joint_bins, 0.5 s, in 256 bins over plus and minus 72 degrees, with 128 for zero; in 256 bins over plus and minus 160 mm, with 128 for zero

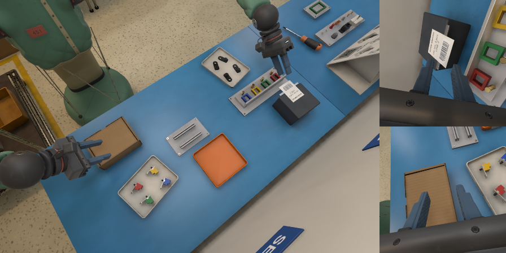R joints 108 44 -98 97 -47 58 -45, 810 -68 1037, 1 70 -71, 100 -1 0, 44. L joints 113 70 -108 87 -101 40 -68, 944 634 1012, 82 -3 -58, -57 1 -82, 30. Torso joints 481. Base. Camera 1102 28 1692, -27 24 -93, 61 79 3

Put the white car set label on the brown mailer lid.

128 128 128 128 128 128 128 103 125 122 125 121 129 121 128 69 127 128 128 128
